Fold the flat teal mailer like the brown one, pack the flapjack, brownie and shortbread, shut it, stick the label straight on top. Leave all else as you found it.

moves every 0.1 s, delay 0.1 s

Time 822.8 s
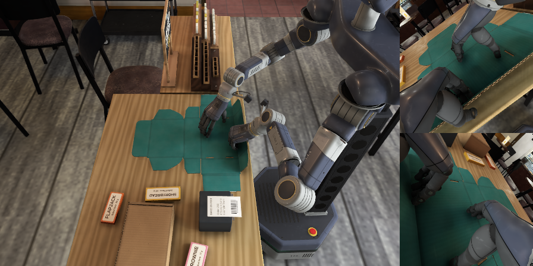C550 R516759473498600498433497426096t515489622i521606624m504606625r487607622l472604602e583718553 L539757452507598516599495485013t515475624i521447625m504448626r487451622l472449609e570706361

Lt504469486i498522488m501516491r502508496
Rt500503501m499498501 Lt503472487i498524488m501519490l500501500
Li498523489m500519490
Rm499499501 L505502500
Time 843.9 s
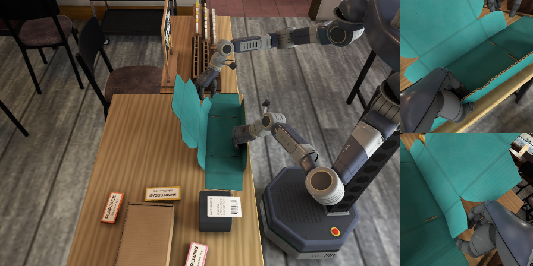C550 R512748510509598485415500448030t515524624i521570625m504569625r487570621l472572609e600703561 L543757452511597521598493482000t515467623i521455624m503455624r489456620l473451609e590697362

R525492476499500499500e510504503
R517497470498506499500e504505498
R509501468498512499500e500508493
R502505467497516498500e495510488
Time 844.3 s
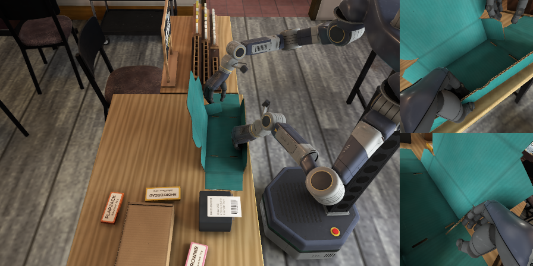C550 R519746498508598482410500456029t515524624i521569625m504569625r487570621l472572609e604706561 L543757452511597521598493482000t515467623i521455624m503455624r489456620l473451609e590697362

R496508468497518498500
R490509472498516499500
R488507479498513500500
R492504489498508500500i500501500
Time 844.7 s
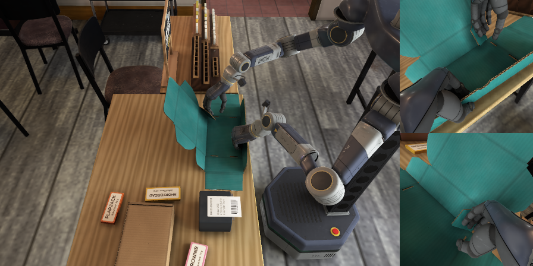C550 R516750486505597477402500478029t515524624i521569625m504569625r487570621l472572609e599710553 L543757452511597521598493482000t516467623i521455624m503455624r489456620l473451609e590697363

hold
R500500500m500501501
hold
hold
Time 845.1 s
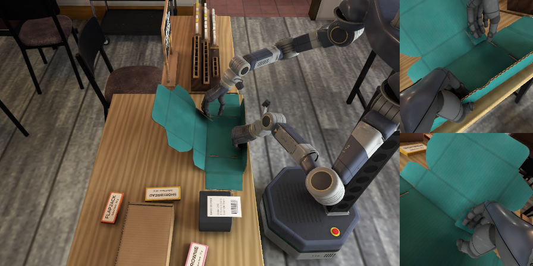C550 R515750485505597476402500481030t515524624i521569625m504570626r487570621l472572609e599711552 L543757452511597521598493482000t515467623i521455624m503455624r489456620l473451609e590697363

hold
R500500500
R499501501
Rm500500499
R500500500
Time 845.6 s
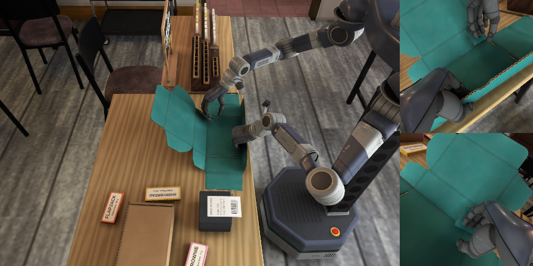C550 R515750485505597476402500480030t515524624i521569625m504570626r487570621l472572609e599711552 L543757452511597521598493482000t515467623i521455624m503455624r489456620l473451609e590697363

hold
hold
R506496503501497500500m500500501
R511491507502494500500
R513480513502491500500i500500501
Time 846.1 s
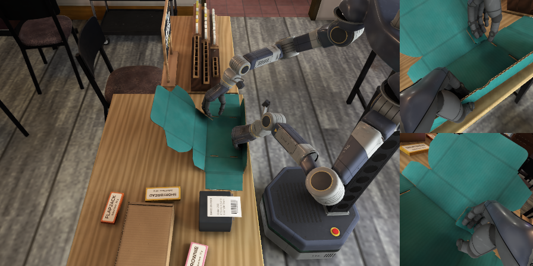C550 R517749487506597477403500476030t515524624i521569625m504570626r487570621l472572609e600710554 L543757452511597521598493482000t516467623i521455624m503455624r489456620l473451609e590697363

R514470517501490500500e505484520
R514464519500492501500e506483520
R515466519499495501500e510488517
R521479518497502501500i500500499e525502513
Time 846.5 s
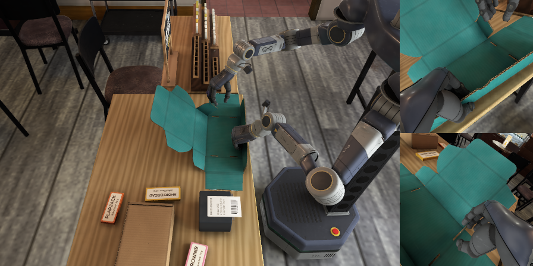C550 R522736494507598479406499466030t515524624i521569626m504569626r487570621l472572609e602705561 L543757452511597521598493482000t515467623i521455624m503455624r489456620l473451609e590697362

R528493517494509502500e541517506
R533501516492513503500e553526499
R535504516492515503500e559528491
R535505516492515503500e563527482
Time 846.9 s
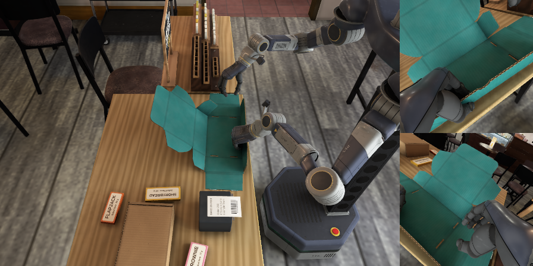C550 R537733502497595468402491483030t515524624i521569625m504569626r487570621l472572609e626714562 L543757452511597521598493482000t515467623i521455624m503455624r489456620l473451609e590697362

R534506515492514503500e563524475
R529509511493513503500e555513479
R522514508494510502500e542487507
R512524503497505500500e523474524
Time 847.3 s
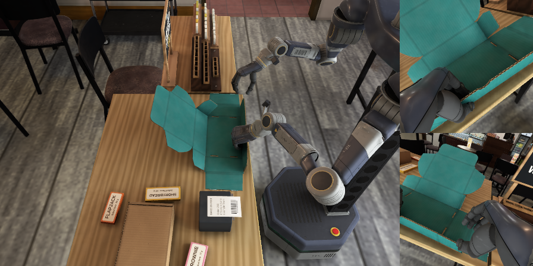C550 R548736506486590460401486502030t515524624i521569625m504569626r487570621l472572609e647721555 L543757452511597521598493482000t516467623i521454624m503455624r489456620l473451609e590697363

R505531499499502499500e507479520
R500527497e499487514
R498519498e494491511
R489510500e484493511
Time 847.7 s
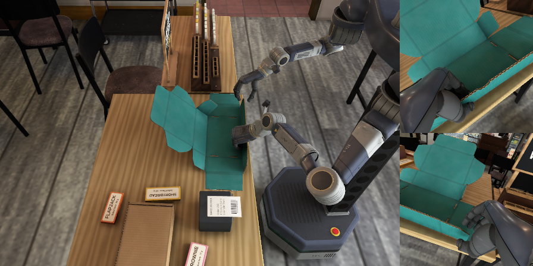C550 R549748506485590459401486505030t515524624i521569625m504569626r487570621l472572609e652711564 L543757452511597521598493482000t516467623i521455624m503455624r489456620l473451609e590697363

R478503501e474498509
R469500499499500499500
R466500494498500497500
R468501486496500494500e459508492
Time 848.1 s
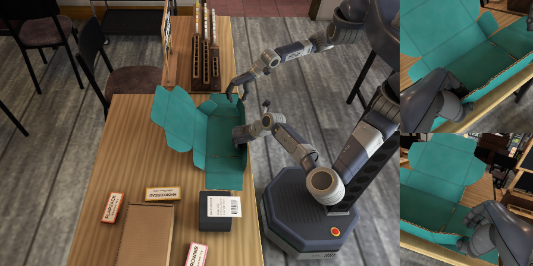C550 R537749505488590457401489505031t515523625i521569625m504569626r487570621l472572609e637711566 L543757452511597521598493482000t516467623i521454624m503455624r489456620l473451609e590697363

R472502479495500492500t500502500e458507490
R479502472494500491500
R487502468493500490500
R498502467493501490500t501502500
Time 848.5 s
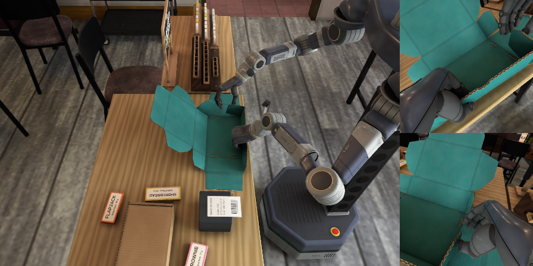C550 R528750493501586449400504505030t514524625i521569625m504569626r487570621l472572609e619713562 L543757452511597521598493482000t516467623i521454624m503455624r489456620l473451609e590697363

R507502467494501490500
R514503472495501492500t502501500e492504492
R516502479496500495500
R511500489498500497500
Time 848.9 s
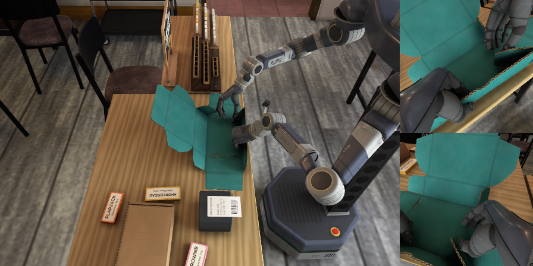C550 R533751481511581442401516505028t515526624i521569625m504569626r487570621l472572609e615715558 L543757452511597521598493482000t516467623i521454624m503455624r489456620l473451609e590697363

hold
Rt501499500
R501500500
R500499501t501498500
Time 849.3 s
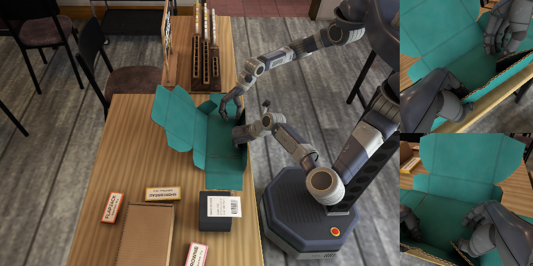C550 R534751480511581442402518505028t516526624i521569625m504569626r487570621l472572609e615715558 L543757452511597521598493482000t516467623i521454624m503455624r489456620l473451609e590697363

R495496506501500502500
R489490513502500504500t500498500
R486480522504499506500
R488472528506499508500t499498500
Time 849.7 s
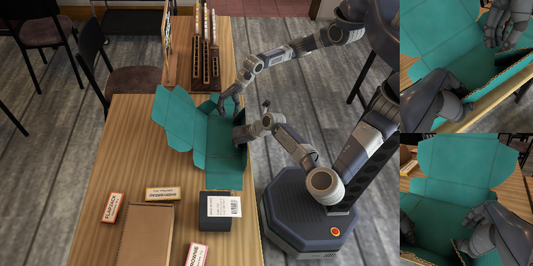C550 R530747484508582444401513505029t516525624i521569625m504569626r487570621l472572609e615714559 L543757452511597521598493482000t516467623i521454624m503455624r489456620l473451609e590697363

R499472528508498507500t499499500
R513478525509496505500t499500500e511484519
R526488522512493503500e516484519
R535496520514492500500e519485517
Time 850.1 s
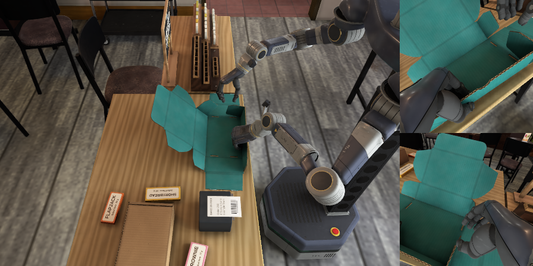C550 R532737497502589455400503501030t515524624i521569625m504569626r487570621l472572609e617707566 L543757452511597521598493482000t516467623i521454624m503455624r489456620l473451609e590697362

R539500519515491499500e521484516
R540500519516491499500
R540500519516491498500
R540502518515491498500
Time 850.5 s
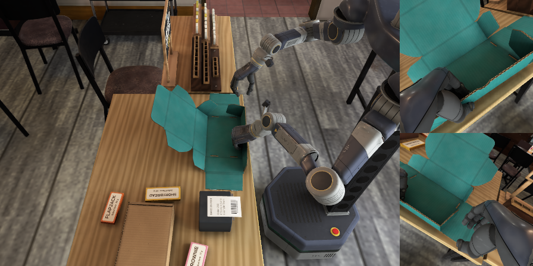C550 R551737508508598481401505488030t515524624i521569625m504569626r487570621l472572609e630699575 L543757452511597521598493482000t516467623i521454624m503455624r489456620l473451609e590697362

R540507516512493499500e531485510
R538512514508495499500
R531514509
R521513505e524491501
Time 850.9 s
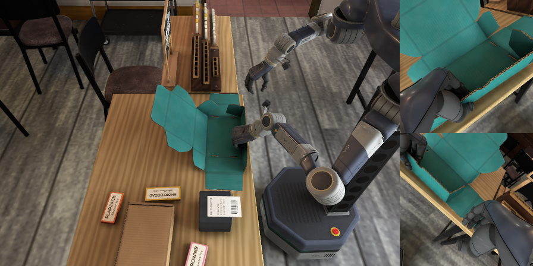C550 R568742514510599494402508481030t515524624i521569625m504569626r487570621l472572609e645694577 L543757452511597521598493482000t516467623i521454624m503455624r489456620l473451609e590697363

R511507502e510491502
Re501496501
hold
R500500500501500500500
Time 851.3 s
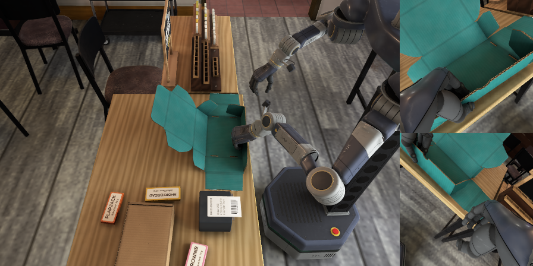C550 R570743515510599494402509481030t515524624i521569625m504569626r487570621l472572609e648692577 L543757452511597521598493482000t516467623i521454624m503455624r489456620l473451609e590697363

hold
hold
Ri500501500
Rt515505500i501512501m500505501r500501500
Rt540525492i502534497m499521504r499513502l499504500
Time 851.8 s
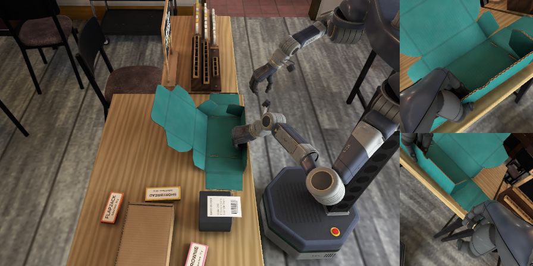C550 R570743515510599495402509481032t519525625i521573625m504570626r487570621l472572609e647692578 L543757452511597521598493482000t516467623i521454624m503455624r489456620l473451609e590697363

Rt550545477i504555486m500549499r497539499l495517498
Rt534558462i505557473m500564485r497554490l491533491
Rt500558456m501552479r496557474l490540481
Rt487538470m501528483
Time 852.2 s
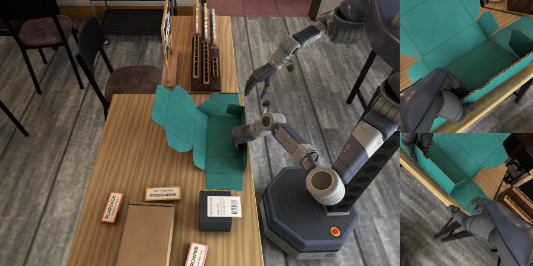C550 R570743515510599495402509481040t571577595i526633607m504630620r484619617l465599604e647692578 L543757452511597521598493482000t516467623i521454624m503455624r489456620l473451609e590697363

Rt488517487i501506494m500511491r499516486l498513489
Rt494505497i500503497m500509491r500504495l499506494
R501501500t497501501l499505495 L504509500499500497500
R504510501500500502500m500504496e506495501 L501504500498500492500
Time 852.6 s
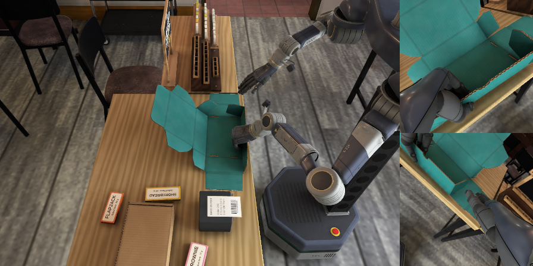C550 R570744515510599495402509481029t557604574i527643597m504652603r482644597l460622587e648692577 L543757452512597521598492482000t516467623i521454624m503455624r489456620l473451609e590697363

R508519502501499503500e510491502 L499498500498500486500
R510522503502499503500t499500500l500501498e510490502 L497491500498500484500
R511522503502500503500e509492501 L495485501498500484500t505463481r500502499
R511523503502499503500l500500499e509495500 L495483501498500484500
